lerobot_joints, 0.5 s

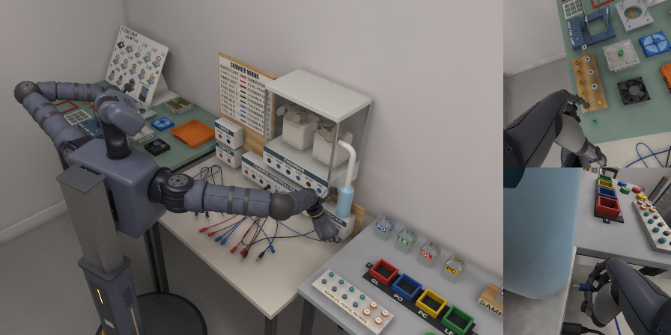R joints 89 70 -122 78 -118 66 -28, 495 -626 829, 38 -3 -92, -50 -84 -18, 0, tips 15 37 105, 19 58 106, 7 46 62, -10 43 56, -22 41 51. L joints -12 115 14 126 -81 76 -42, 414 340 1057, 17 -49 -85, 0 -87 50, 72, tips 15 12 123, 16 -106 124, 6 -44 74, -10 -40 66, -21 -39 60. Torso joints 700. Base. Camera -743 -964 2133, 69 40 -61, 51 -86 1
{"right_j1.pos": 88.8, "right_j2.pos": 70.2, "right_j3.pos": -122.2, "right_j4.pos": 77.7, "right_j5.pos": -118.0, "right_j6.pos": 65.5, "right_j7.pos": -27.9, "right_grip.pos": 0, "right_thumb_x.pos": 14.5, "right_thumb_y.pos": 36.8, "right_thumb_z.pos": 105.5, "right_index_x.pos": 19.0, "right_index_y.pos": 57.9, "right_index_z.pos": 106.2, "right_middle_x.pos": 6.6, "right_middle_y.pos": 45.7, "right_middle_z.pos": 62.2, "right_ring_x.pos": -10.5, "right_ring_y.pos": 43.0, "right_ring_z.pos": 55.8, "right_little_x.pos": -22.5, "right_little_y.pos": 41.4, "right_little_z.pos": 51.1, "left_j1.pos": -11.9, "left_j2.pos": 114.6, "left_j3.pos": 14.3, "left_j4.pos": 126.1, "left_j5.pos": -80.6, "left_j6.pos": 75.7, "left_j7.pos": -42.5, "left_grip.pos": 75, "left_thumb_x.pos": 15.1, "left_thumb_y.pos": 12.3, "left_thumb_z.pos": 123.0, "left_index_x.pos": 15.5, "left_index_y.pos": -105.6, "left_index_z.pos": 123.8, "left_middle_x.pos": 6.2, "left_middle_y.pos": -44.1, "left_middle_z.pos": 73.9, "left_ring_x.pos": -9.9, "left_ring_y.pos": -40.2, "left_ring_z.pos": 66.2, "left_little_x.pos": -21.0, "left_little_y.pos": -39.1, "left_little_z.pos": 59.5, "t1.pos": 700.4, "forward.pos": 0.0, "left.pos": 0.0, "turn_left.pos": 0.0}

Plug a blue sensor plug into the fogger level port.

{"right_j1.pos": 89.4, "right_j2.pos": 70.1, "right_j3.pos": -121.9, "right_j4.pos": 77.2, "right_j5.pos": -119.1, "right_j6.pos": 64.1, "right_j7.pos": -30.8, "right_grip.pos": 0, "right_thumb_x.pos": 21.5, "right_thumb_y.pos": 61.8, "right_thumb_z.pos": 88.5, "right_index_x.pos": 23.9, "right_index_y.pos": 34.4, "right_index_z.pos": 87.5, "right_middle_x.pos": 6.6, "right_middle_y.pos": 45.7, "right_middle_z.pos": 62.1, "right_ring_x.pos": -10.6, "right_ring_y.pos": 43.1, "right_ring_z.pos": 55.6, "right_little_x.pos": -22.1, "right_little_y.pos": 41.4, "right_little_z.pos": 51.3, "left_j1.pos": -12.4, "left_j2.pos": 114.9, "left_j3.pos": 14.6, "left_j4.pos": 125.9, "left_j5.pos": -80.5, "left_j6.pos": 75.5, "left_j7.pos": -42.5, "left_grip.pos": 75, "left_thumb_x.pos": 15.1, "left_thumb_y.pos": 12.0, "left_thumb_z.pos": 123.1, "left_index_x.pos": 15.7, "left_index_y.pos": -105.7, "left_index_z.pos": 124.2, "left_middle_x.pos": 6.1, "left_middle_y.pos": -44.1, "left_middle_z.pos": 73.8, "left_ring_x.pos": -10.0, "left_ring_y.pos": -40.3, "left_ring_z.pos": 65.7, "left_little_x.pos": -21.6, "left_little_y.pos": -39.1, "left_little_z.pos": 60.1, "t1.pos": 700.4, "forward.pos": 0.0, "left.pos": 0.0, "turn_left.pos": 0.0}
